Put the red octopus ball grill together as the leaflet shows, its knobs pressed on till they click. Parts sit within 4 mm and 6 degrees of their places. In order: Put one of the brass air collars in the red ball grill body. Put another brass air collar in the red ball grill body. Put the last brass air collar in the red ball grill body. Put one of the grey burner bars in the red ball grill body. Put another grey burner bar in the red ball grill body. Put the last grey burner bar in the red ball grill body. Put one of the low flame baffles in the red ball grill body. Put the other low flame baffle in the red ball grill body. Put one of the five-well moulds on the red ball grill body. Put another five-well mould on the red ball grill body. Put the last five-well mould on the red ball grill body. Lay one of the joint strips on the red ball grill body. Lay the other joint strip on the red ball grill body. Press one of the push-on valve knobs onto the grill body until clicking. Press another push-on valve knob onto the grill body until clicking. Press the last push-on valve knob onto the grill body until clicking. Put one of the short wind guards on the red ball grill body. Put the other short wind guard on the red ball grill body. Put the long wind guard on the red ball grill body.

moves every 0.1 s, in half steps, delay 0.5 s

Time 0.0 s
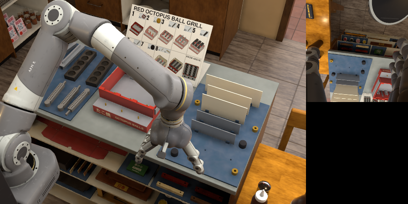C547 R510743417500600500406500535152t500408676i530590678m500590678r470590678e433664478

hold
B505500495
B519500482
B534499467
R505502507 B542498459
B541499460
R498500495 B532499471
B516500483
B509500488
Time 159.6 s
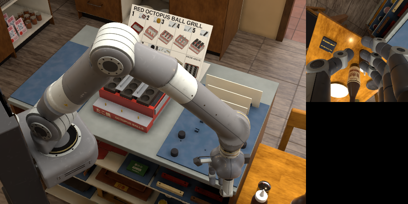C547 R553777416501600498496503600012t500481676i530517678m500516678r470517678e476645423

Rt500443494i500575479m500553494r500570481
Rt500463492i500545477r500550476
Rt500481494i500522485
Rt500492497i500512490r500513490
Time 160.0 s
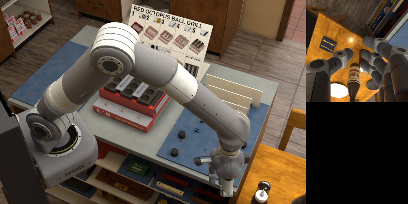C547 R553777416501600497496503600023t500476678i530523680m500522680r470525681e476645423

Rr500507494
R492502514500498500500t500507499i500503497m500492500
R480504537501494498500t500512500m500488500
R473510553502492496500m500489500
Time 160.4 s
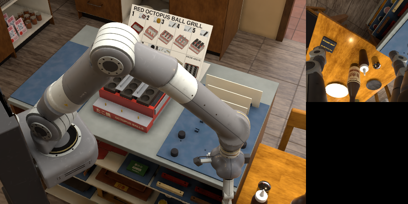C547 R553777416501600497496503600148t500415679i530613666m500586680r470611668e476645423

R470518559502492496500t500509499m500489499
R470526559501492498500t500507499m500489499
R470528559501492498500t500507500m500489500
R470528559502492496500t500507500m500488500
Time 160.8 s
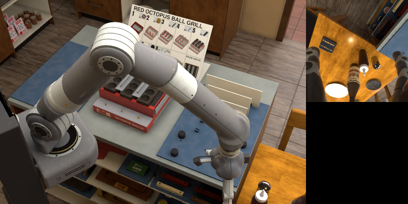C547 R552778417501600498495502600152t500409677i530624657m500588678r470623659e476645423

R468528558502492496500t500507499m500487500
R468528558504492497500t500508499m500488500
R471530557504490497500t500508499m500488500
R470530559502490496500t500509500m500488500
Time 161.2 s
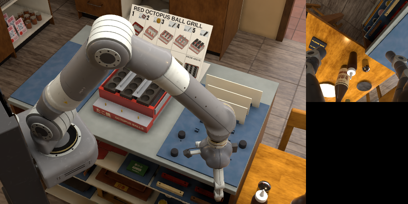C547 R545782431504600499488502599123t500423676i530624657m500570678r470621660e474643429

R468530558502492496500t500509500m500488500
R470528559501492498500t500510500m500488500
R470528559501492498500t500510500m500488500
R471530557502492496500t500510500m500488500
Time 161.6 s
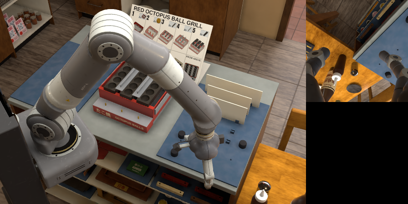C547 R538789444506600501482500598101t500432676i530624657m500556678r470621660e474642433

R469530556502492496500t500510500m500495500
R468530558502490496500t500512500m500495500
R468530558502490496500t500512500
R471532557502492496500t500512500
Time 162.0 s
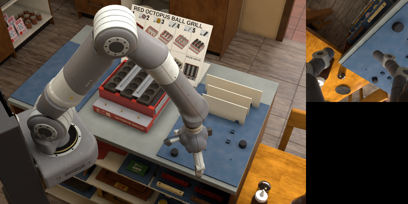C547 R532796458508600502475500597077t500441676i530624657m500541678r470621660e476643440

R472534555502492496500t500512500
R472534551501492498500t500506499i500498502m500489497r500502498
R477534542499494497500t500502500i500501500m500499500r500503497
R485526526t500505499i500499501m500494499r500503497
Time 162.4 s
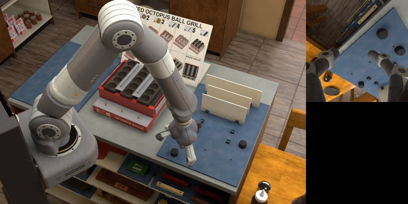C547 R525803471510599504469500595056t500453676i530625657m500533678r470621660e478645450

R493512512501498498500t500502500i500500499m500505501r500505496
Ri500500499m500504501r500503497
R501498498i500505496r500504496
Ri500505496r500502498
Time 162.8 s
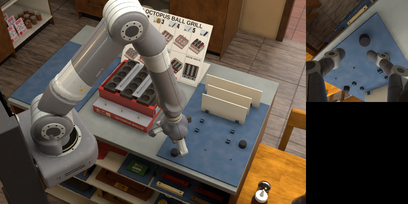C547 R518810482512599505463500593039t500464676i530624657m500527677r470621661e480650463

hold
R500502500
R501516498
R500530500
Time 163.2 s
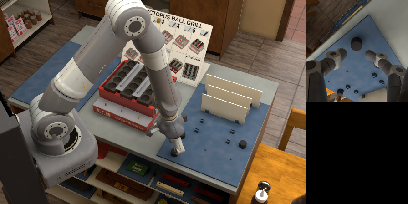C547 R517813485513599505462500593040t500466675i530620661m500530678r470623659e480651466

R500534500
R500530500
R498524499
R500518500
